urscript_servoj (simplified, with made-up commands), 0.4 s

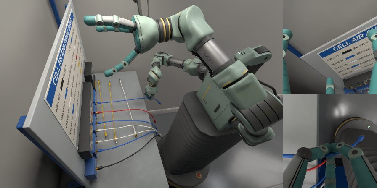R joints 60 58 -62 133 125 -130 -39, 363 -277 899, 1 -4 -100, -91 41 -3, 0, tips 0 -4 146, 5 4 146, -5 4 147. L joints 139 11 -95 66 -138 82 -51, 655 40 1535, 98 0 -18, 0 -100 0, 142, tips 0 82 147, 71 -41 147, -71 -41 147. Torso joints 359. Base. Camera 639 403 1732, -19 -65 -74, -98 20 8
right: servoj([1.0472, 1.0120, -1.0887, 2.3175, 2.1827, -2.2741, -0.6790])
right: rq_move(255)
right: set_thumb([0.000, -0.004, 0.146])
right: set_index([0.005, 0.004, 0.146])
right: set_middle([-0.005, 0.004, 0.147])
left: servoj([2.4279, 0.1842, -1.6617, 1.1593, -2.4172, 1.4236, -0.8977])
left: rq_move(0)
left: set_thumb([0.000, 0.082, 0.147])
left: set_index([0.071, -0.041, 0.147])
left: set_middle([-0.071, -0.041, 0.147])
set_torso([0.359])
set_base([0.000, 0.000, 0.0000])

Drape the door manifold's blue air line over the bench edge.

right: servoj([1.0142, 1.0099, -1.0883, 2.3047, 2.1653, -2.2588, -0.7042])
right: rq_move(150)
right: set_thumb([0.000, 0.031, 0.116])
right: set_index([-0.034, -0.020, 0.098])
right: set_middle([0.036, -0.021, 0.097])
